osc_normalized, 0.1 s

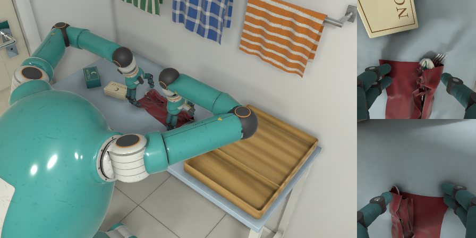R 476 -101 31, 26 -6 -96, -97 1 -26, 81, tips 0 -49 145, 12 47 147, -12 53 146. L 492 125 35, 37 -1 -93, 93 0 37, 80, tips 0 48 145, 12 -49 147, -12 -48 147. Base. Camera -294 -730 966, 56 47 -68, 65 -76 1

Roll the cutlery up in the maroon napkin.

[-0.003, -0.012, 0.000, 0.000, 0.000, 0.000, -0.32, 0.000, 0.000, 0.000, 0.000, 0.000, 0.000, 0.000, -0.008, 0.000, 0.000, 0.000, 0.000, 0.000, 0.000, 0.000, -0.36, 0.000, 0.000, 0.000, 0.000, 0.000, 0.000, 0.000, 0.000, 0.000, 0.000, 0.000, 0.000]
